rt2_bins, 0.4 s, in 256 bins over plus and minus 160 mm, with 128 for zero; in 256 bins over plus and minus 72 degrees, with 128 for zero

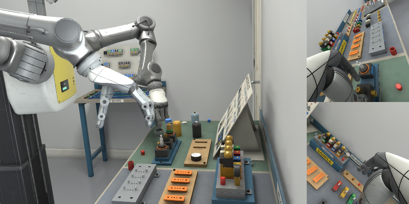R 423 -448 306, 0 0 -100, 100 0 0, 104, tips 9 -10 133, 25 112 135, 7 113 135, -11 113 131. L 459 78 124, 0 -1 -100, -33 94 -1, 18, tips 15 -26 134, 17 -76 135, 7 -47 79, -11 -43 71. Base. Camera 570 -1200 535, -9 97 -24, 99 8 -8

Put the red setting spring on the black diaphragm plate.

0 128 128 128 128 128 128 0 128 128 128 128 128 128 128 128 128 128 128 128 88 66 115 129 128 121 209 128 128 128 128 128 128 128 128 128 128 128 128 128 128 128
